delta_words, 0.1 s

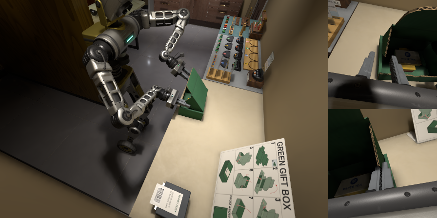R 154 660 562, 92 18 -35, -36 4 -93, 2. L 178 619 765, 79 52 -32, -40 6 -91, 33. Base. Camera 1574, 1 78 63, 100 -2 0

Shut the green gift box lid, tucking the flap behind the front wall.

R right 0 close 2 L left 4 up 17 away 13 tipaway 5 cw 7 tipleft 3 open 1 B500500500
